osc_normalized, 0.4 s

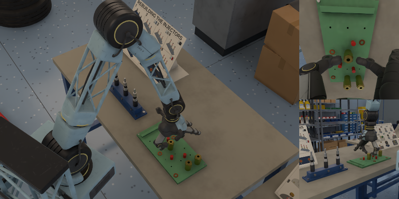R 468 -184 51, 3 -1 -100, 93 -36 4, 38, tips 0 -32 158, 30 123 159, 0 29 160, -30 124 157. Camera -392 -682 1434, 54 39 -74, 58 -81 0

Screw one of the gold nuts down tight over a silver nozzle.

[-0.001, -0.006, -0.060, 0.000, 0.000, 0.000, 0.50, 0.000, 0.000, 0.000, 0.000, 0.000, 0.000, 0.000, 0.000, 0.000, 0.000, 0.000, 0.000]
